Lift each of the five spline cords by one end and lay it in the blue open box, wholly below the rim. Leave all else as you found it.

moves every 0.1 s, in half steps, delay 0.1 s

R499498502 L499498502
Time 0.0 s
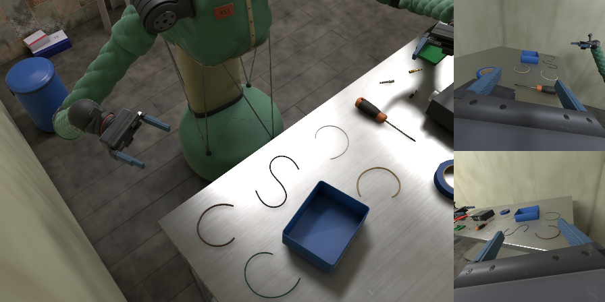C555 R442714400589507455454501411110e333797493 L627718460438507421422511562110e652774614

R499494502 L499494502
R499486502e499486496 L499484502e500490494
R499472502e501474498 L499472502e499478496
R499460502e501460498 L499460502e499464496
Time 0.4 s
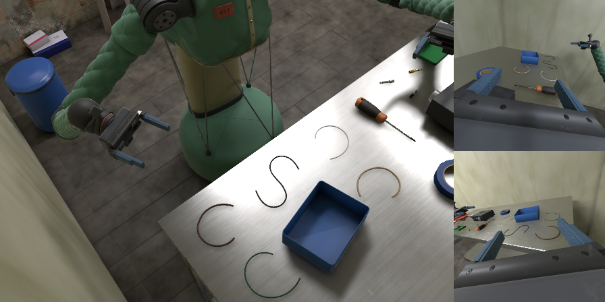C555 R442712400589507455454501411110e333794493 L627715460439507421422511562110e652771614

R499452504e499452496 L499452504e500458494
R499444504e497448491 L499442502e503454492
R499442502e497446489 L499442502e503452491
R497446501e497448491 L499446502e503454492
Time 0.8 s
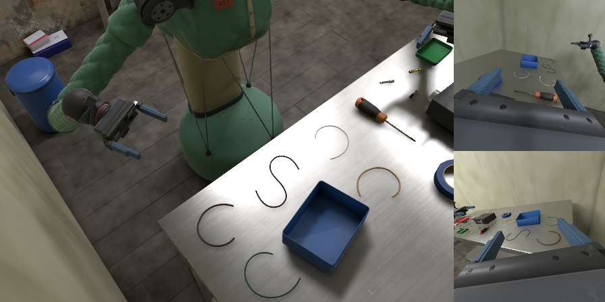C555 R442701400589507455454501411110e333784492 L627704460439507421422511562110e652761613

R497456501e499454496 L499456502e499460496
R499454502e499454496 L499454502e500460494
R499454502e499454496 L499456502e500460494
R499456502e499456496 L499456502e499460496
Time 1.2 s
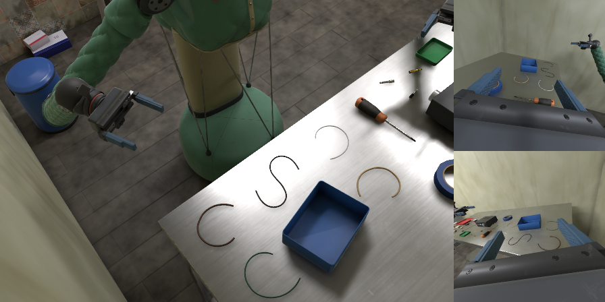C555 R442693400589507455454501411110e333777492 L627696460439507421422511562110e652754613

R499456502e499456496 L499456504e499460496
R499458502e501458498 L497458503e497464495
R499454504e499454496 L499456502e498460493
R499454502e499454497 L499454502e500458494
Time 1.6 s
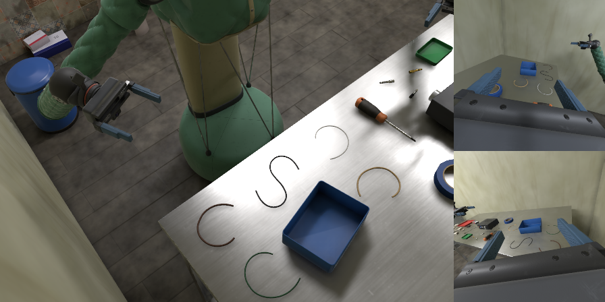C555 R442684400589507455454501411110e333769492 L627688460438507421422511562110e652746613

R499454502e499454497 L499454502e500458494
R499456502e499454497 L499454502e500460494
R499454504e499454496 L499452502e500458494
R499456504e501456496 L499456504e500462494
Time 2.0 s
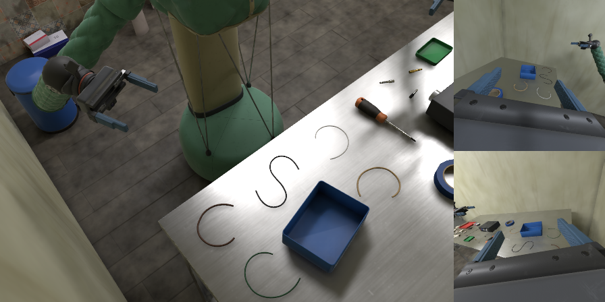C555 R442675400589507455454501411110e333759492 L627679460439507421422511562110e652737613

R497464501e502460501 L499464504e497466495
R497474501e503470505 L499474502e495474496
R499488502
hold
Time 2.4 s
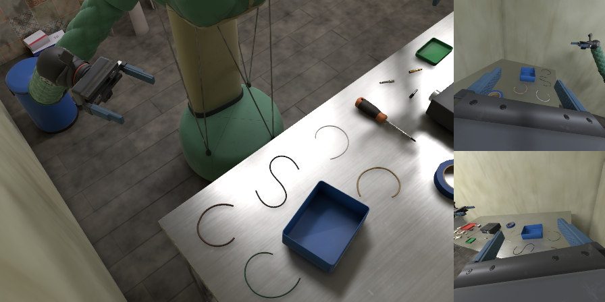C555 R442669400589507455454501411110e333752494 L627673460439507421422511562110e652729614

hold
hold
hold
R514522496503500505491
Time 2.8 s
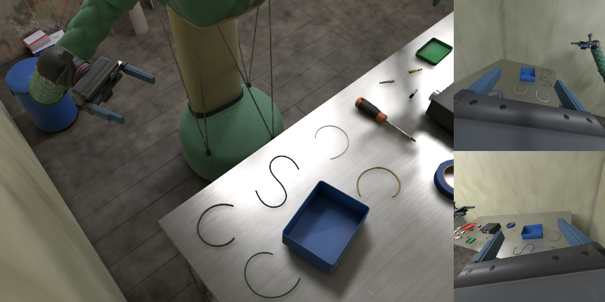C555 R442669400589507455454501411110e333752494 L627673460438507421422511562110e651729614

R529552489506500513477
R544576481509502518500
R552588477511502523469
R555596474511502525500
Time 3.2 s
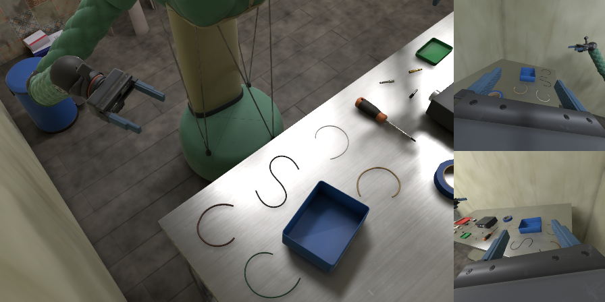C555 R449681396587518455454501411077e332749493 L627673460439507421422511562110e651729614

R552594475511502523486
R552594477511502523500e487454451
R554594476513502525486e492452441
R554596476513502525500e503458434
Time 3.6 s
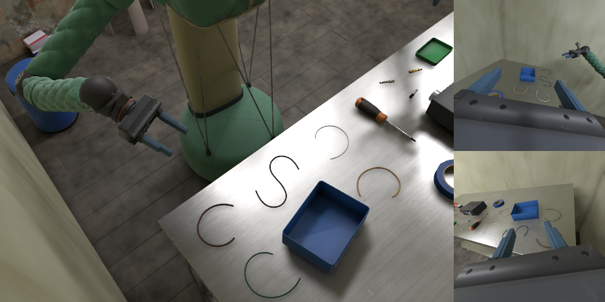C555 R461702391582535456453500412048e328742486 L627673460438507421422511562110e651729614

R554596476513502523490
R550592476511502523500
R547588478510500522495
R542582480509500518500
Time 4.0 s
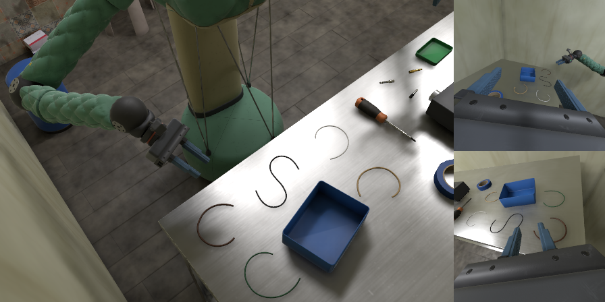C555 R473724384574554459452500412030e332735471 L627673460438507421422511562110e651729614

R539580483510502516500
R537576485510502516500
R533570488508500515500
R529562489506500513500
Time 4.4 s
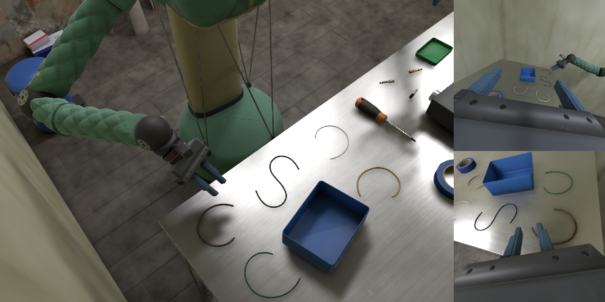C555 R481739381567563462451500413030e338738465 L627673460439507421422511562110e651729614

R520548492505502510500
R509526497
R503506499
hold
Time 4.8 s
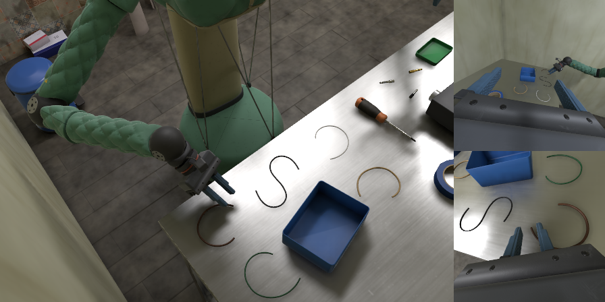C555 R484748379563568464450500413030e345742462 L628673460438507421422511562110e651729614

hold
hold
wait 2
R497494503
hold
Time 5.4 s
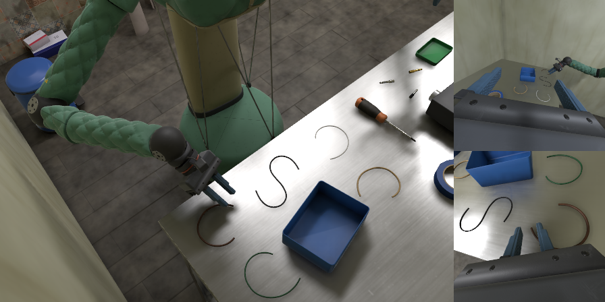C555 R485748379563568464450500413030e345742461 L628673460439507421422511562110e651729614

hold
R497498501
hold
R498500499
R501502496500502500500
R503504492500506500500
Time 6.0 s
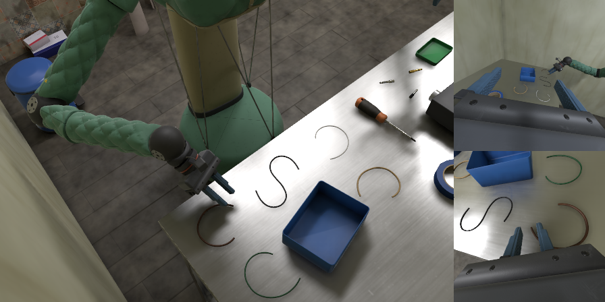C555 R484748379563568464450500413030e345743462 L627673460438507421422511562110e651729614

R504504493500506500500
R502506494500504500500
R501506498
R498508499
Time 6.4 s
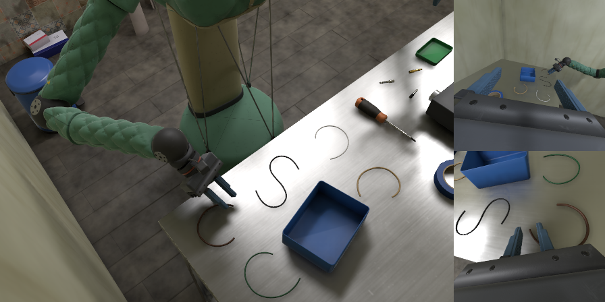C555 R485749378562568462448500415030e346744461 L628673460438507421422511562110e651729614

R497510501
R497510501
R497510501
R497508501
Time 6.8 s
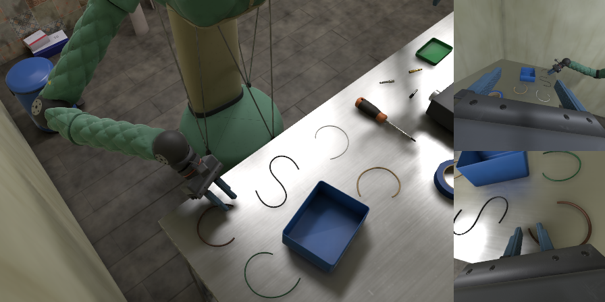C555 R485752378562568462447500415030e347745462 L627673460439507421422511562110e651729614

R499508502
R499508502
R499498502
hold
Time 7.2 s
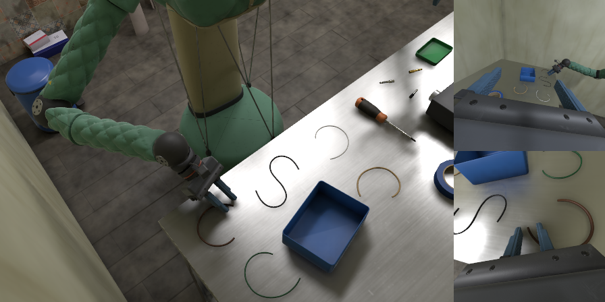C555 R485753378562568462447500415030e346746463 L627673460438507421422511562110e651729614

hold
hold
hold
hold
R498498499500500500470
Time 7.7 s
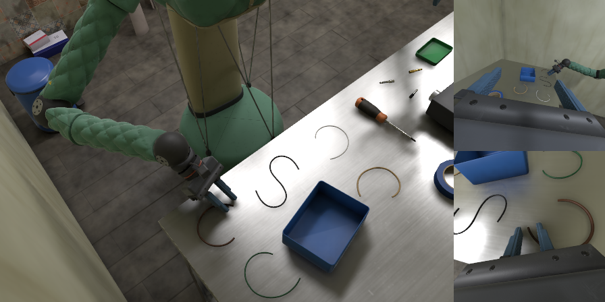C555 R485753378562568462447500415030e347746463 L628673460438507421422511562110e651729614

hold
hold
hold
hold
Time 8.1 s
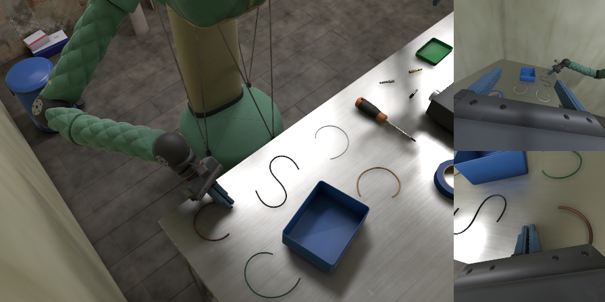C555 R485753377562569462447500415003e347745463 L627673460438507421422511562110e651729614

hold
R494488494
R488476486
R481460475
R475448467498498499500
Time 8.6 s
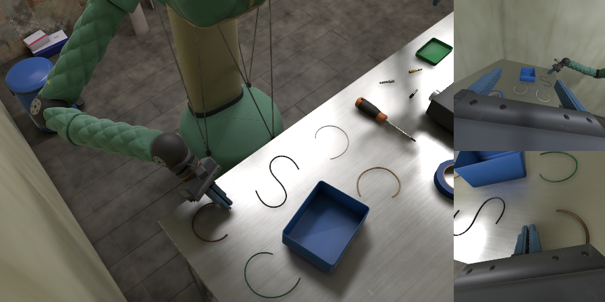C555 R484750375562569462447500415003e346744462 L628673460439507421422511562110e651729614

R470430456498496499500
R471416453501496498500
R480406458501496498500
R493398464499496497500
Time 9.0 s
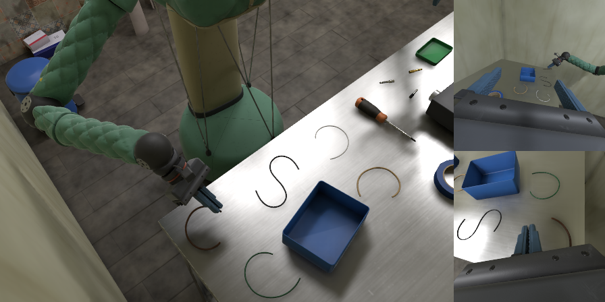C555 R478736366563568463449500414003e344736456 L627673460439507421422511562110e651729614

R512400477498496499500
R533398483498494499500
R554408490498494499500
R570422493499494497500
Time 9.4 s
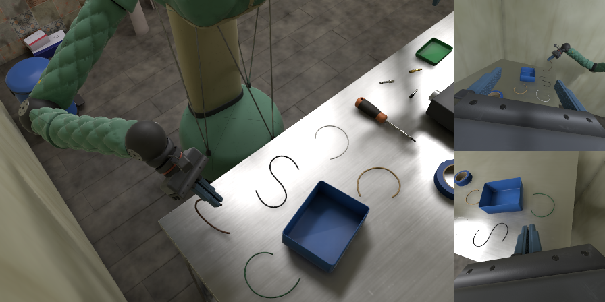C555 R484714361565567465453500412003e352729443 L627673460438507421422511562110e651729614

R586434495499492497500e602514434
R595448491499492497500
R602462489499494497500
R607470489499494497500
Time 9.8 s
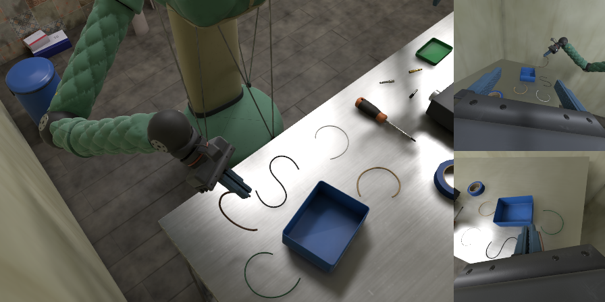C555 R500704359568566468457500410003e366730433 L627673460438507422422511562110e651728614

R609478489499492497500
R609482488499492497500
R606484486499494497500
R603484488499494497500
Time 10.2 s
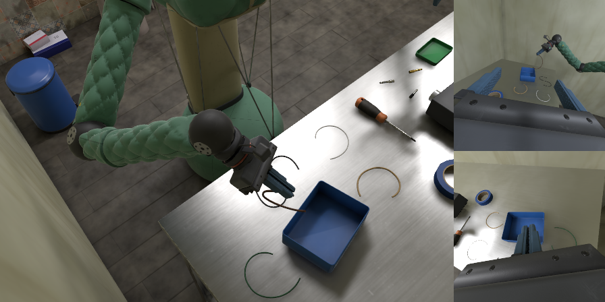C555 R524700356570565472462500407003e388731423 L628673460438507421422511562110e651728614

R585486490e597500475
R570488492499496497500
R549490493
R533492496
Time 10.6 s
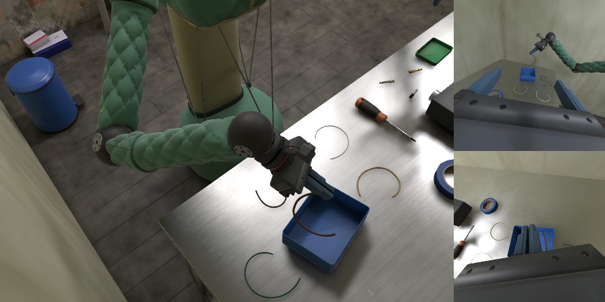C555 R542698353572565474466500406003e407731417 L628673460438507421422511562110e651728614

R515494499500498500500
hold
hold
hold
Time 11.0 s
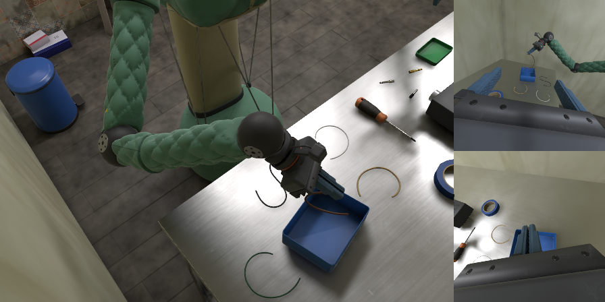C555 R545697353572565474467500406003e411730416 L628673460439507421422511562110e652728615

hold
hold
hold
hold
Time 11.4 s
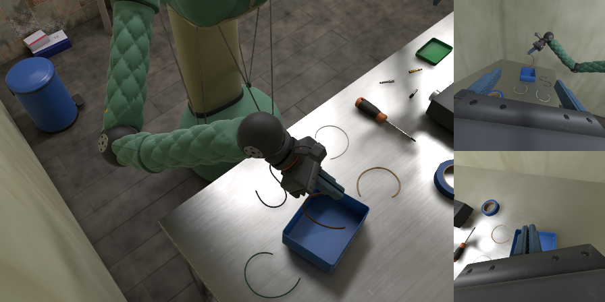C555 R545697353572565474467500406003e411730416 L628673460439507421422511562110e651728615

hold
hold
hold
hold
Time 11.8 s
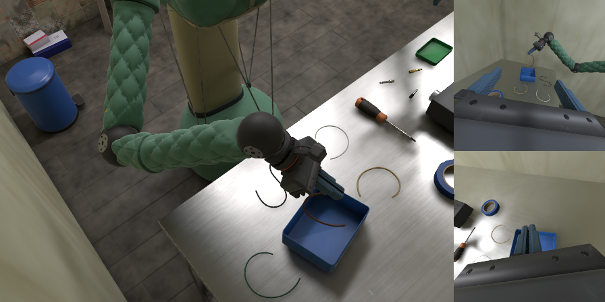C555 R545697353572565474466500406003e411730416 L628673460439507421422511562110e651728615

hold
hold
hold
hold
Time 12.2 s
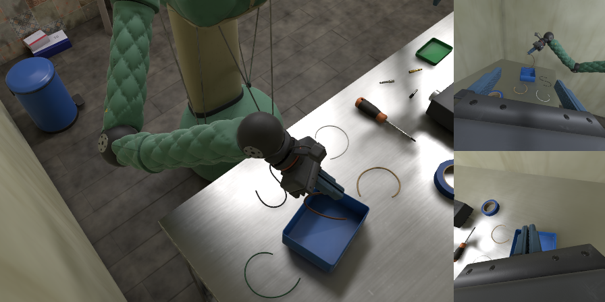C555 R545697353572565474466500406003e411730416 L628673460439507421422511562110e651728614

hold
hold
hold
hold
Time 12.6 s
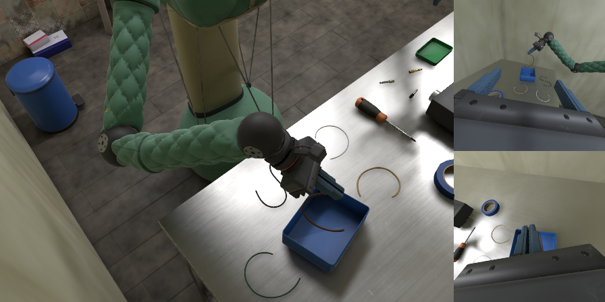C555 R545697353572565474466500406003e411730416 L628673460439507421422511562110e651728614

hold
hold
hold
hold
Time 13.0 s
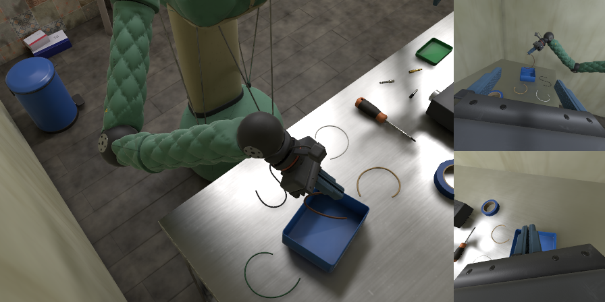C555 R545697353572565474466500406003e411730416 L628673460439507421422511562110e651728614

hold
hold
hold
hold
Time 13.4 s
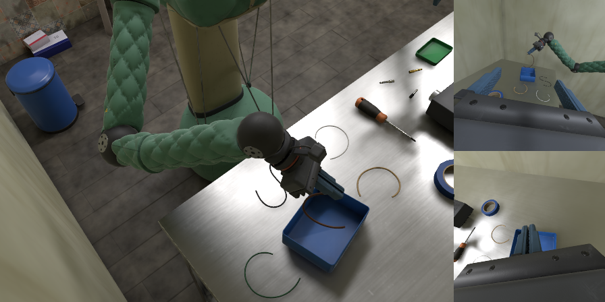C555 R545697353572565474466500406003e411730416 L628673460439507421422511562110e651728614

hold
hold
R492526497
R491556495
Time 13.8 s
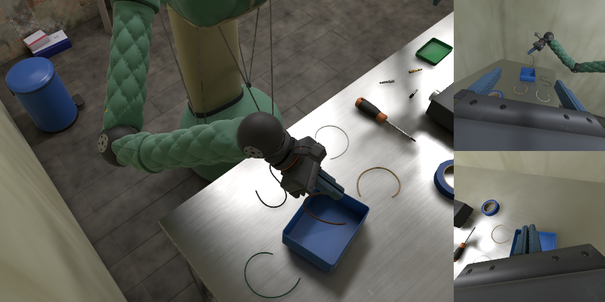C555 R545699353572565474466500406003e411731416 L628673460438507421422511562110e651728614

R491584495
R496592499501500503500
R506588515502500507500e507538523
R517580531503500509500
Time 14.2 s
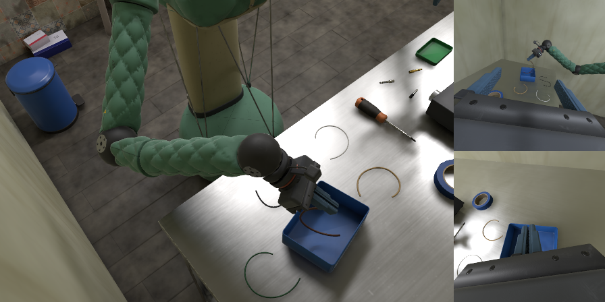C555 R544715352571566475466500406003e407736420 L628673460439507421422511562110e652728614

R524572544504500512500
R522564547504502514500
R521560545504500514500
R517558537505500510500
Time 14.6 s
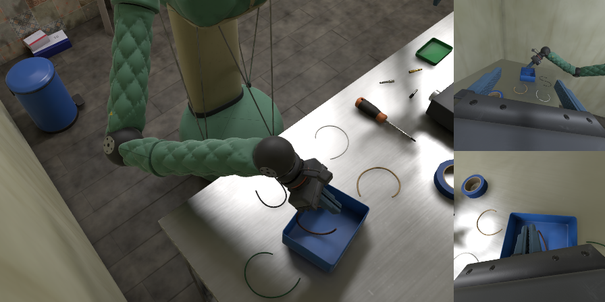C555 R550732362564573477466499406003e410742424 L628673460438507421422511562110e651728614

R514558528504500508500
R509558524502500507500
R506550519503500505500
R506540515501500503511
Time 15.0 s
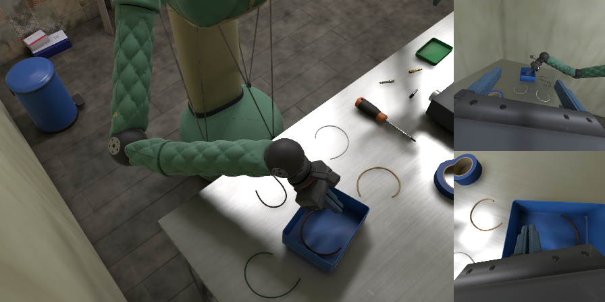C555 R552743366560577478466500406003e411745426 L628673460438507421422511562110e652728614

R503526509501500503500
hold
hold
hold
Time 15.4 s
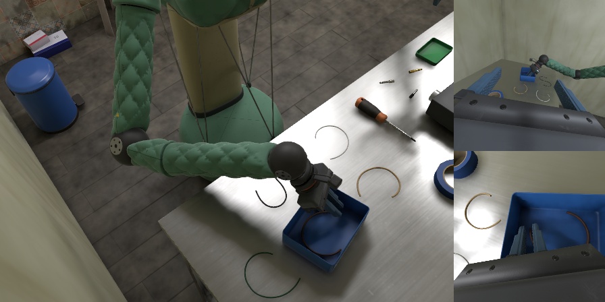C555 R553747368559578479466500406014e411747427 L628673460439507421422511562110e651728614

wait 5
R496470501
R491442503499504497500e512490489
R474418508499512497500e504486489
R460418514499520497504
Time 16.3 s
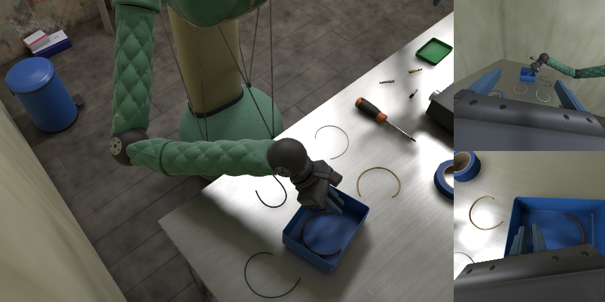C555 R553742368559577478465500406014e412745426 L628673460438507421422511562110e652728614

R444434517497528495500
R431462524497534495506
R427486524497536495500
R427496522497536495503
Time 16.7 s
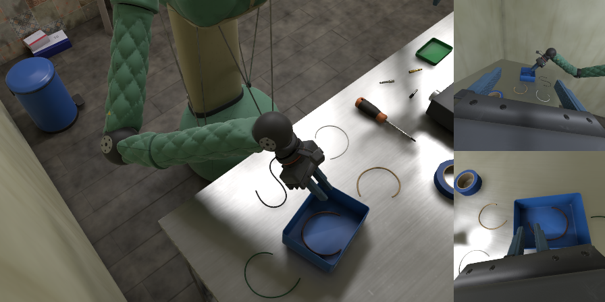C555 R540729372555575464446500416020e402745428 L628673461438507421422511562110e652728614

R425504524497536497500
R425502524497538497500
R424506526497538497500
R424512526495538496504
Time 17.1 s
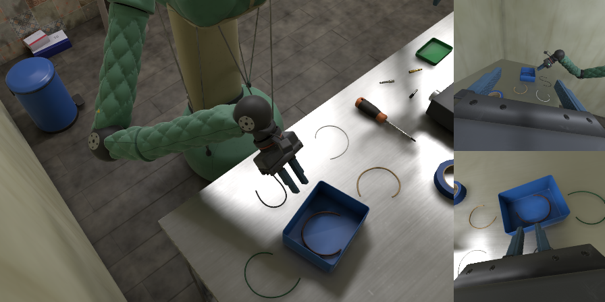C555 R526730377546572449426500433023e391749435 L628673460438507421422511562110e651728614

R427524524495536496500e465530541
R429536523494534498500e468534546
R436550521496532499500e467532548
R446554516496526499500e465516537
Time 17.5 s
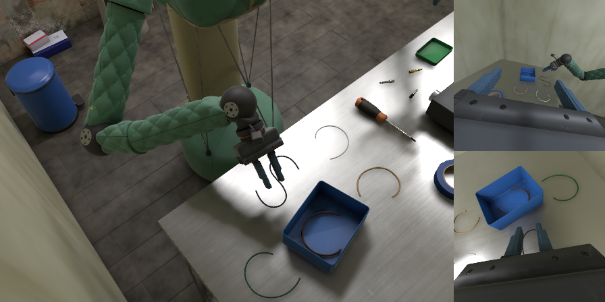C555 R511735382533569436411500454027e382755444 L628673460438507421422511562110e652728614

R462554513498520499500e451476503
R472546510498514499500e442436470
R482524504e461444470
R489510503500502500500e488476486
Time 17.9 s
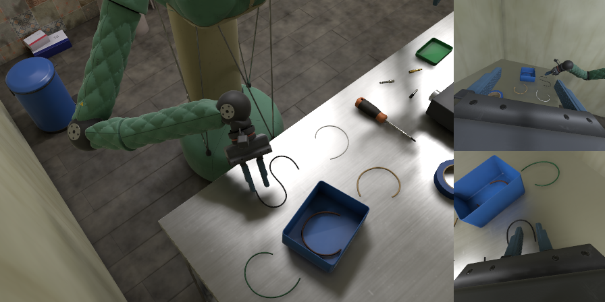C555 R505745384526568431406500465027e374750444 L628673460439507421422511562110e651729614

Re506498496
hold
R498500499e506496496
R498514493500504500500e495470477
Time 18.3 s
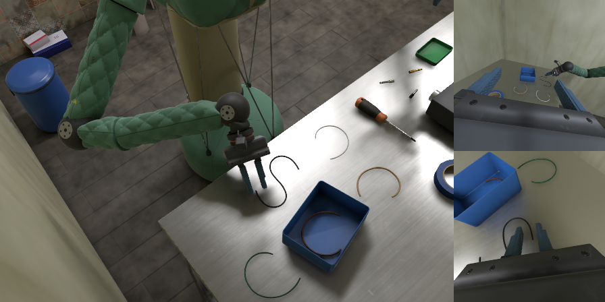C555 R503746384525568431406500466027e371746442 L628673460438507421422511562110e651729614

R496528488500508500500e486440460
R495530490e485440461
R497524497e491460476
R497514501e498482487
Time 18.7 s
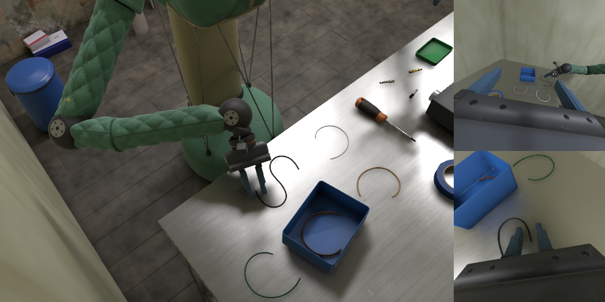C555 R503752382522568430405500470027e367735436 L628673460438507421422511562110e651728614

hold
hold
R497500503500500500473
hold
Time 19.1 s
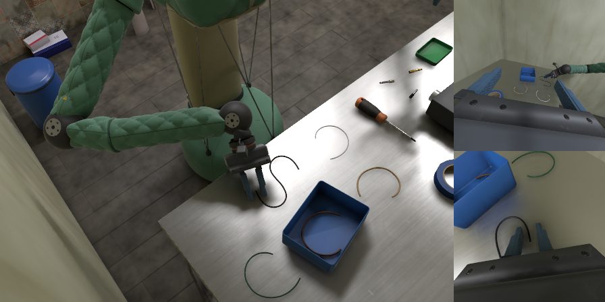C555 R503753382522568430405500470027e367734435 L628673460438507421422511562110e652729614

hold
hold
hold
hold
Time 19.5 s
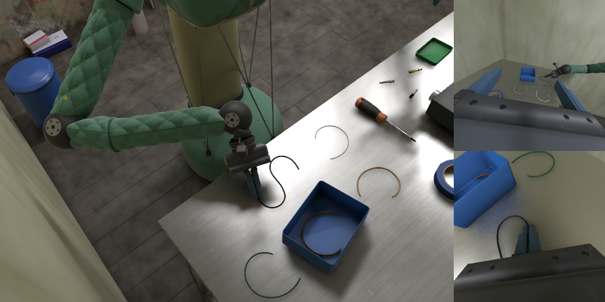C555 R503753383522568430405500470002e367734435 L628673460438507421422511562110e651729614

R505488504
R511474510
R520454517500498500500
R526436523
R535418528500498500500
